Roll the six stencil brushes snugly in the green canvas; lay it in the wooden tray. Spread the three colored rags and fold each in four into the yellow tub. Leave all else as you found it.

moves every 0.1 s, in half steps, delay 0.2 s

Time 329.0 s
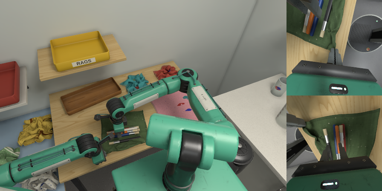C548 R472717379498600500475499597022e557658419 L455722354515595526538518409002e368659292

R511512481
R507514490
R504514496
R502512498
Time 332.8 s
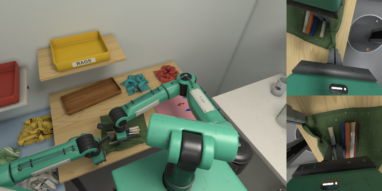C548 R474727374498600499474501597014e557664419 L455722354515595526538518409002e368659292

R504480500
R502478500
R502478502
R500478506
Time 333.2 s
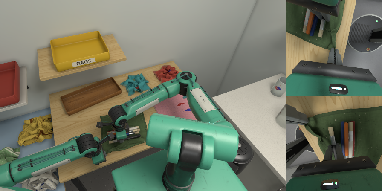C548 R474723374498600500475500597014e556662419 L455722354515595526538518409002e368659292

R500478508
R498480510
R499486512500502500500
R499492514
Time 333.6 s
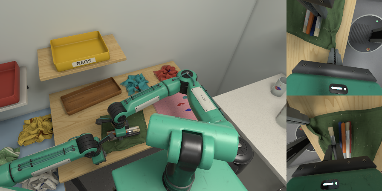C548 R474719376498600500475500597014e557660419 L455722354515595526538518409002e368659292

R497494516
R497494518500502502500
R495496520
R495496520502502500500
